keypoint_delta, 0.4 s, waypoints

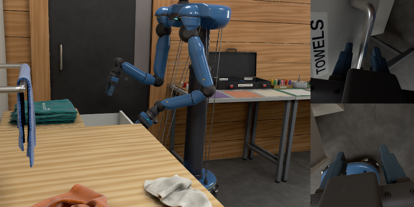R -306 522 2462, -28 95 -9, -32 0 95, 60. L -102 691 2148, -69 68 -24, 64 73 22, 34. Base. Camera 1384, 1 23 97, 100 -4 0

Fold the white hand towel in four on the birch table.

R500500500 L526461507499501500499501501 B500500500
